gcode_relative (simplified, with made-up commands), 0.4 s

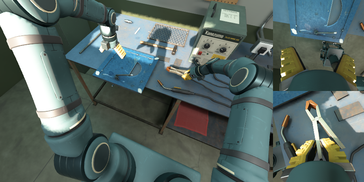R 714 -44 921, 14 55 -82, 97 -25 0, 7. L 524 371 1104, 0 0 -100, 0 -100 0, 87. Camera 75 29 1570, 50 23 -83, 41 -91 0

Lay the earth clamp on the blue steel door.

T1 G91 G1 X-0.6 Y-0.8 Z3.9 A0.0 B0.0 C0.0 S1.5
